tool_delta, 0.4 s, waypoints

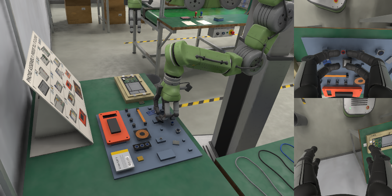R -51 324 1180, 0 100 0, 12 0 -99, 126, tips 18 -74 147, 18 74 147, -18 74 147, -18 -74 147. L 87 525 684, -11 99 -4, 34 0 -94, 13, tips 18 15 130, 18 -14 131, -18 -14 131, -18 14 131. Camera 537, 2 54 84, 100 -5 0

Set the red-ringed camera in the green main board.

R500500500 L500500501500500500490t500495500i500505500m500505500r500495500
